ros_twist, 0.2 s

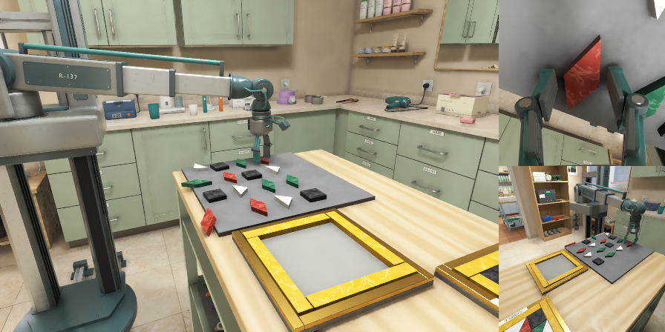R 190 713 32, 0 0 -100, 53 -85 0, 50. Base. Camera 1094 316 346, -88 34 -33, 37 93 -3

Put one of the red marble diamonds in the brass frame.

twist: {linear: {x: 0.000, y: 0.000, z: 0.000}, angular: {x: 0.00, y: 0.00, z: 0.00}}
gripper: {position: 0.026}
cmd_vel: {linear: {x: 0.000, y: 0.000}, angular: {z: 0.00}}
